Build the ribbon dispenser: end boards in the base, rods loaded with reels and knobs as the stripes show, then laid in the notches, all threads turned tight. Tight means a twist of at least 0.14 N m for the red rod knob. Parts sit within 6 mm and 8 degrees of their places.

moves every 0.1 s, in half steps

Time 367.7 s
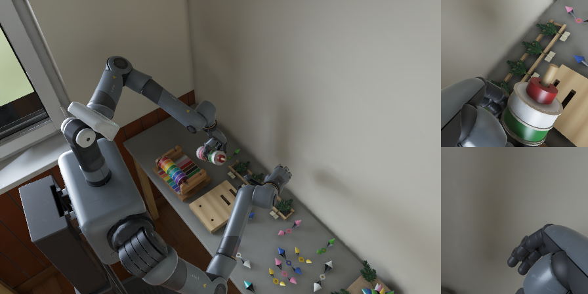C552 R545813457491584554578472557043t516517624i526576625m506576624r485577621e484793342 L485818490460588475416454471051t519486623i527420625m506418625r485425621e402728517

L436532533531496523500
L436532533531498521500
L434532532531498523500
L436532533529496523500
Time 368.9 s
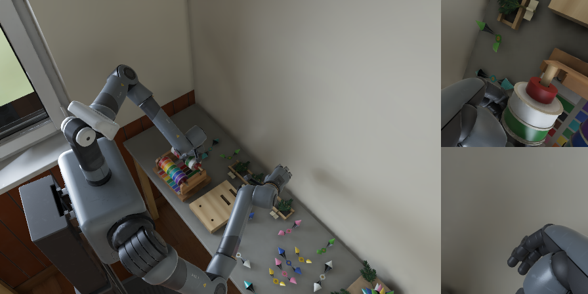C552 R545813457491584554578472557043t516517624i526576625m506576624r485577621e484793342 L458842506435576508434449446051t519486623i527420625m506418625r485425621e405738517

hold
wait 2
R498498500
hold
hold
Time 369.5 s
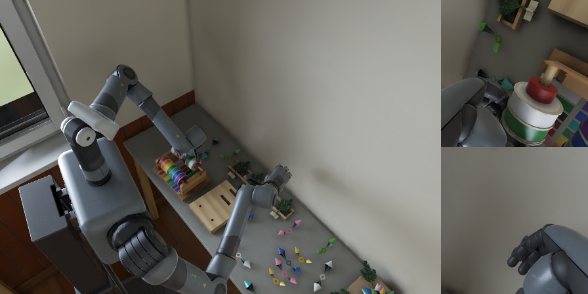C552 R545812457491584554578472557043t516517624i526576625m506576624r485577621e484793342 L458842506435576508434449446051t519486623i527420625m506418625r485425621e405738517

hold
L500504500502502500500
L502510500502504500500
L502516498502506502500
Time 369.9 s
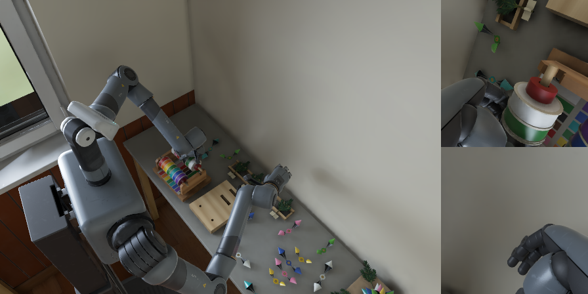C552 R545812457491584554578472557043t516517624i526576625m506576624r485577621e484793342 L458843506435575510433449447051t519486623i527420625m506418625r485425621e405739517

L500518498502506502500
L500520500
L500520500
L500520500
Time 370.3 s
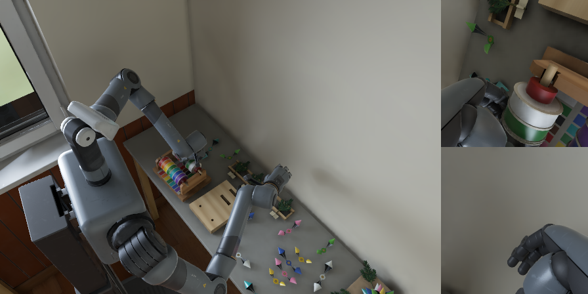C552 R545812457491584554578472557043t516517624i526576625m506576624r485577621e484793342 L458848506434575512432449448051t519486623i527420625m506418625r485425621e407742516

L500518498
L500514500
L500508500
hold
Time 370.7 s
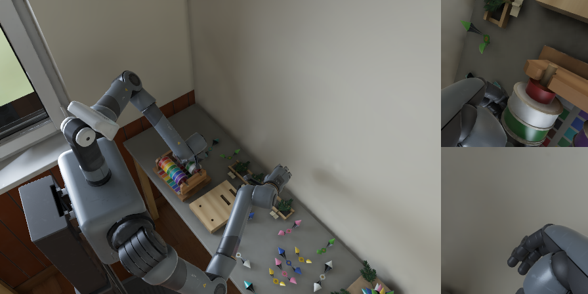C552 R545812457491584554578472557043t516517624i526576625m506576624r485577621e484793342 L458851506435575512432449448051t519486623i527420625m506418625r485425621e408744515

L500500500
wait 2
Lt503468493i498519497m500511498r500504499
Lt501489499i499507500m500504500r500501500
Lt500501500i500499500m500499500r500499500
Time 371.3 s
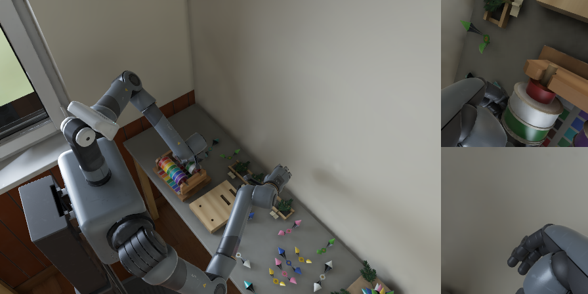C552 R545812457491584554578472557043t516517624i526576625m506576624r485577621e484793342 L458851506435575512432449448052t520488623i527419625m506418625r485425621e408744515

Lt500501500i500499500m500499500r500498500
Lt500501500i500498500m500498500r500498500
Lt500501500i500498500m500498500r500497500
Lt499505500i500495500m500494500r499493500
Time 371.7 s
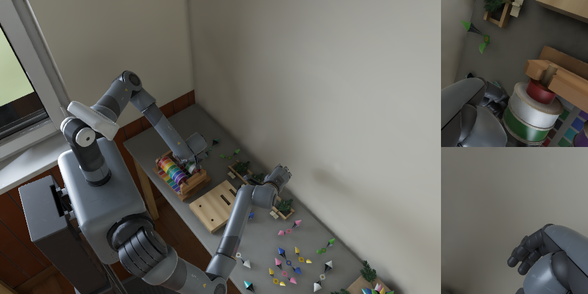C552 R545812457491584554578472557043t516517624i526576625m506576624r485577621e484793342 L458851506435575512432449448057t519490624i527417625m506415625r485422621e408744515

Lt498512500i501489500m500490500r499487500
Lt498508500i501492500m500492500
Lt498503500i500497500m500497500
Lm500502500
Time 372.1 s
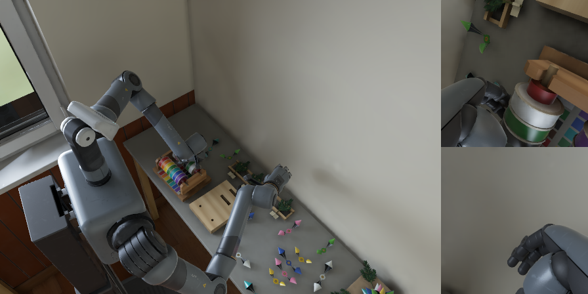C552 R545812457491584554578472557043t516517624i526576625m506576624r485577621e484793342 L458851506435575512432449448074t517498624i528408625m506407625r484410621e408744515

Li500502500r500499500
hold
hold
L500496500
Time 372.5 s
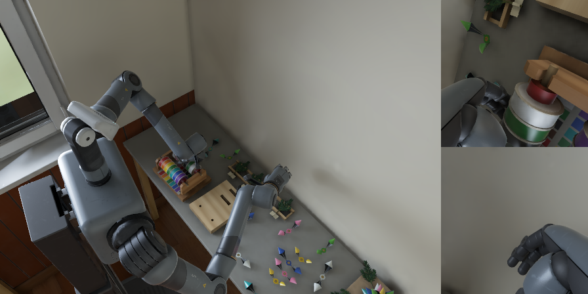C552 R545812457491584554578472557043t516517624i526576625m506576624r485577621e484793342 L458851506435575512432449448072t517498624i528410625m506409625r484410621e408744515

L508476499
L516454504500498498500
L513438522497494493500e482454509
L508434542492492489500
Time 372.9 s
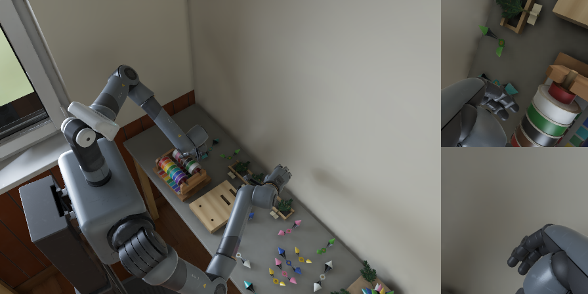C552 R545813457491584554578472557043t516517624i526576625m506576624r485577621e484793342 L461840509437577509432450447071t517498624i528410625m506409625r484410621e406738517

L495440570488488484500
L484448591487482480500
L479454600485480478500
L478456604484480475500
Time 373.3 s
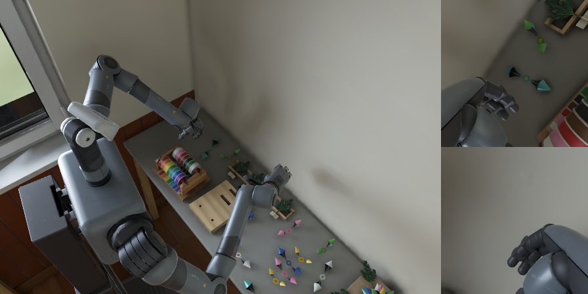C552 R545812457491584554578472557043t516517624i526576625m506576624r485577621e484793342 L458829528450586492431455443071t517498624i528410625m506409625r484410621e391727518

L478460604484480475500
L478466604484480475500
L478484602485480478500
L478504602485480478500
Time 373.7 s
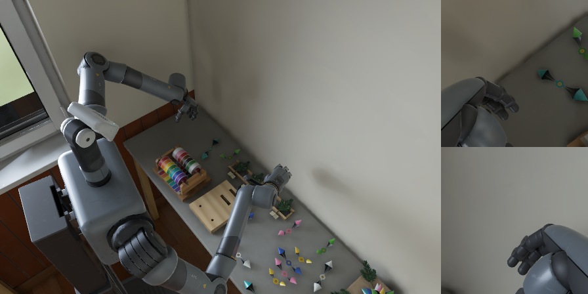C552 R545812457491584554578472557043t516517624i526576625m506576624r485577621e484793342 L455824550469592475433460438071t517498624i528410625m506409625r484410621e382722516

R500500500 L479528598485482478500
L480542592487482478500e527532506
L484540577489484482500
L487530559492488487500
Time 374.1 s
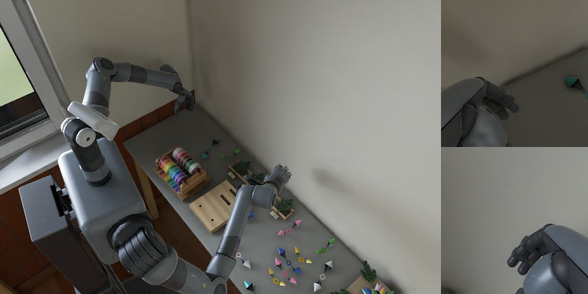C552 R545812457491584554578472557043t516517624i526576625m506576624r485577621e484793342 L452832569487592462435463433071t517498624i528410625m506409625r484410621e388729518

L491516531497494491500
hold
hold
L500500498
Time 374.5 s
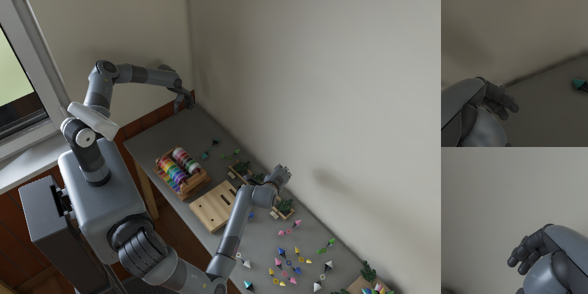C552 R545812457491584554578472557043t516517624i526576625m506576624r485577621e484793342 L451833572490592462435465433071t517498624i528410625m506409625r484410621e389733518

hold
hold
hold
hold
hold
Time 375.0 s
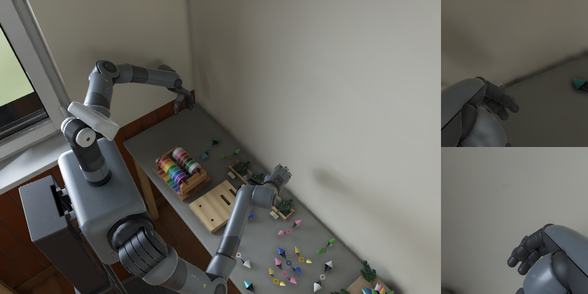C552 R545812457491584554578472557043t516517624i526576625m506576624r485577621e484793342 L451833572490592462435465433071t517498624i528410625m506409625r484410621e389733518

hold
hold
hold
hold
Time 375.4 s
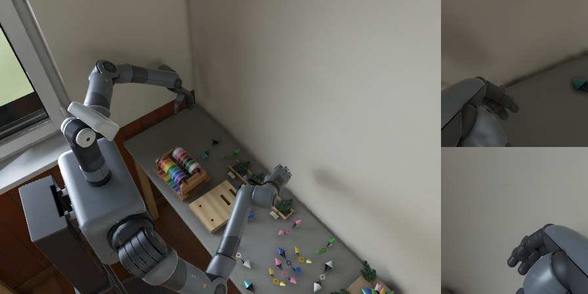C552 R545812457491584554578472557043t516517624i526576625m506576624r485577621e484793342 L451833572490592462435465433071t517498624i528410625m506409625r484410621e389733518

hold
hold
hold
hold
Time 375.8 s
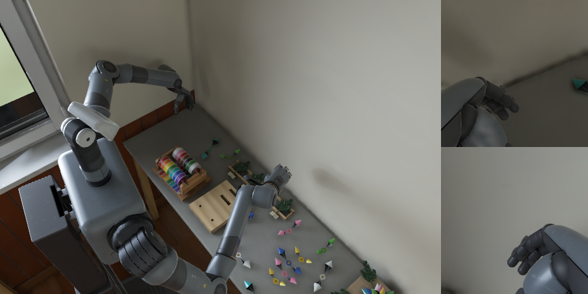C552 R545812457491584554578472557043t516517624i526576625m506576624r485577621e484793342 L451833572490592462435465433071t517498624i528410625m506409625r484410621e389733518

done
